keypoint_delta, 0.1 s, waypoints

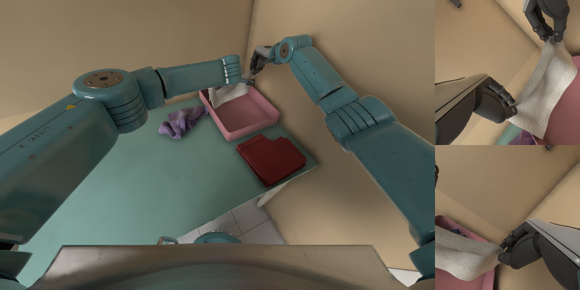R 159 331 635, -17 93 33, -20 -36 91, 5, tips 14 34 124, 23 53 126, 4 55 125. L -6 352 552, -17 93 32, 20 35 -91, 4, tips 17 -36 124, 22 -57 127, 5 -55 125. Base. Head 0 55. Camera 1333, 0 82 57, 100 0 0

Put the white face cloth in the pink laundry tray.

R510560489499498506501502498t503520493i497486494m500494498 L509540488501499508503501500t501481493i498517493m500505498 B500500500 E498498
